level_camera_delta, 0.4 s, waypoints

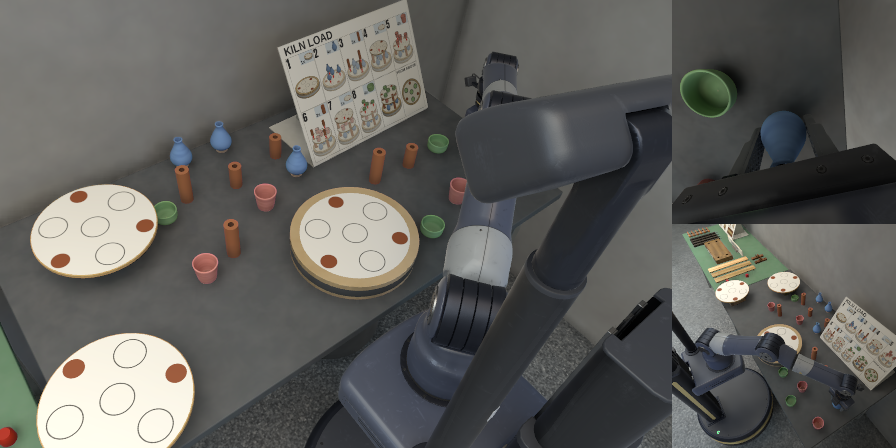R 433 941 1119, 0 100 0, 75 0 67, 52. Base. Camera 974, 5 75 65, 100 -7 0

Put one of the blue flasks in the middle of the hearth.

R456450453500501500494 B500500500
